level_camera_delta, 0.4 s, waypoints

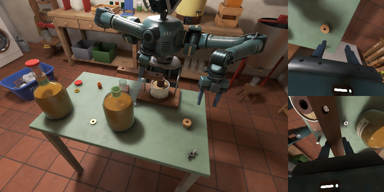R -3 437 639, -20 98 6, -27 0 -96, 40. L 301 472 453, -4 97 -24, 99 0 -17, 60. Base. Camera 1400, 1 69 72, 100 -2 0

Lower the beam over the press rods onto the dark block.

R615483479500501500490 L500500500500500500500 B500500500
